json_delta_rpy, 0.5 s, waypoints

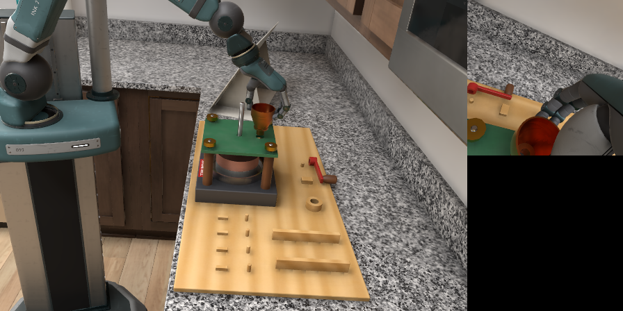R 241 538 1142, -21 5 -98, 61 79 -9, 50, tips 15 10 124, 24 74 125, 6 76 125. Base. Camera 1142 134 1556, -82 30 -49, 31 95 8

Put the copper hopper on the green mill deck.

{"arm": {"position": {"x": 0.2, "y": 0.6, "z": -6.6}, "rotation": {"roll": 0.3, "pitch": -1.1, "yaw": 1.1}, "grip": 0.37, "thumb": {"thumb_x": 0.4, "thumb_y": 14.9, "thumb_z": -1.0}, "index": {"index_x": -0.8, "index_y": -6.7, "index_z": -1.0}, "middle": {"middle_x": 0.0, "middle_y": -5.8, "middle_z": -0.9}}}
